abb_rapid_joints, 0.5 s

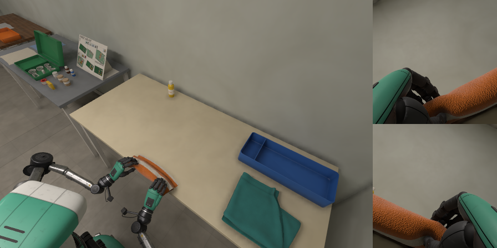R joints 66 58 -79 133 -54 -64 108, 561 -78 839, 88 27 -39, 40 0 91, 19, tips 16 32 123, 20 65 125, 4 67 125, -12 64 122, -27 65 109. L joints 82 63 -96 135 -52 -68 115, 558 97 837, 88 -26 -40, -41 0 -91, 19, tips 17 -31 124, 21 -64 125, 4 -66 125, -13 -64 122, -27 -64 109. Torso joints 90. Base. Camera 304 -437 1761, 55 39 -74, 59 -80 1
T_ROB_R: MoveAbsJ [65.5,57.9,-78.9,133.4,-53.5,-63.6,108.1], vmax, fine, tool0;
T_ROB_R: g_MoveTo 18.6;
T_ROB_R: Set_thumb [16.5,32.2,123.1];
T_ROB_R: Set_index [20.4,64.9,124.7];
T_ROB_R: Set_middle [3.6,66.6,124.9];
T_ROB_R: Set_ring [-12.4,64.1,122.4];
T_ROB_R: Set_little [-27.0,65.0,109.1];
T_ROB_L: MoveAbsJ [82.0,62.5,-95.8,135.0,-51.5,-68.2,114.9], vmax, fine, tool0;
T_ROB_L: g_MoveTo 19.4;
T_ROB_L: Set_thumb [16.6,-31.0,123.6];
T_ROB_L: Set_index [21.3,-64.5,124.6];
T_ROB_L: Set_middle [3.9,-66.4,125.0];
T_ROB_L: Set_ring [-13.1,-63.8,121.7];
T_ROB_L: Set_little [-27.2,-64.1,109.2];
Set_torso [89.6];
Set_base [0.0,0.0,0.0];

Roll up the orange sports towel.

T_ROB_R: MoveAbsJ [67.4,58.7,-76.9,136.0,-42.7,-63.0,103.7], vmax, fine, tool0;
T_ROB_R: g_MoveTo 2.7;
T_ROB_R: Set_thumb [16.4,38.3,121.4];
T_ROB_R: Set_index [20.4,60.7,123.8];
T_ROB_R: Set_middle [4.6,63.4,123.9];
T_ROB_R: Set_ring [-12.3,62.2,122.1];
T_ROB_R: Set_little [-27.0,64.1,109.1];
T_ROB_L: MoveAbsJ [84.0,63.5,-93.5,137.5,-41.1,-66.8,111.3], vmax, fine, tool0;
T_ROB_L: g_MoveTo 3.7;
T_ROB_L: Set_thumb [15.6,-38.4,121.7];
T_ROB_L: Set_index [20.4,-58.8,123.6];
T_ROB_L: Set_middle [3.9,-63.4,124.0];
T_ROB_L: Set_ring [-12.6,-59.7,121.2];
T_ROB_L: Set_little [-27.2,-62.7,109.2];
